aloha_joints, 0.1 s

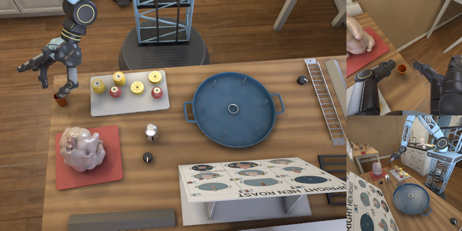R joints 57 42 24 128 15 -39 65, 623 -419 104, 60 -47 -65, -61 -79 1, 45, tips 0 -35 176, 30 120 161, 0 33 178, -30 120 161. Torso joints 563. Camera 1119 -74 949, -40 6 -92, 8 100 3
[0.988, 0.727, 0.412, 2.238, 0.269, -0.676, 1.132, 0.29, 0.000, -0.035, 0.176, 0.030, 0.120, 0.161, 0.000, 0.033, 0.178, -0.030, 0.120, 0.161, 0.563]

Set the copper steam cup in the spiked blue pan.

[0.993, 0.770, 0.415, 2.206, 0.250, -0.692, 1.144, 0.30, 0.000, -0.036, 0.175, 0.030, 0.125, 0.157, 0.000, 0.033, 0.178, -0.030, 0.125, 0.157, 0.563]
